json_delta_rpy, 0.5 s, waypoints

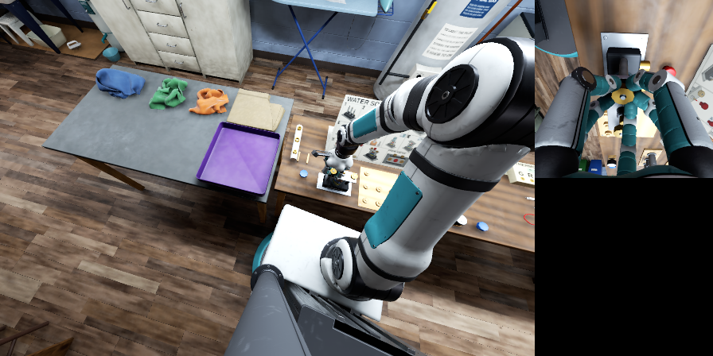R 437 71 934, 1 -10 -100, 71 -70 7, 21, tips 0 -19 145, 17 -6 145, 11 15 146, -2 19 145, -20 -4 147. Base. Camera -3 210 1674, 37 15 -92, 38 -93 0

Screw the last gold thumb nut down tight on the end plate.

{"arm": {"position": {"x": -0.9, "y": -0.1, "z": 1.0}, "rotation": {"roll": 3.2, "pitch": -4.9, "yaw": -55.6}, "grip": 0.04, "thumb": {"thumb_x": 0.0, "thumb_y": 12.5, "thumb_z": -6.9}, "index": {"index_x": -18.7, "index_y": 5.7, "index_z": -10.4}, "middle": {"middle_x": -11.8, "middle_y": -15.2, "middle_z": -12.0}, "ring": {"ring_x": 5.2, "ring_y": -18.5, "ring_z": -11.4}, "little": {"little_x": 25.5, "little_y": 0.1, "little_z": -15.3}}, "base": {"forward": -0.1, "left": 0.0, "turn_left": 0.0}}
